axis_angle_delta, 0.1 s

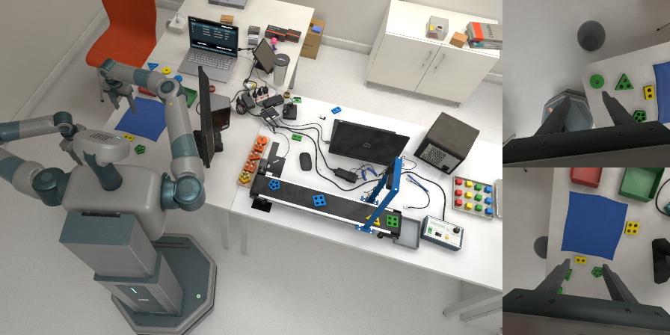R 642 172 196, 0 -1 -100, -23 -97 1, 78. L 409 331 118, 0 -1 -100, 93 -37 1, 78. Base. Camera -515 -443 1627, 51 0 -86, 4 -100 3

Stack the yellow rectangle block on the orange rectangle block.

right position: -1.7 2.0 -6.1; rotation: 0.35 -0.26 0.90 1.1
left position: 0.0 0.0 0.0
base: 0.0 0.0 0.0
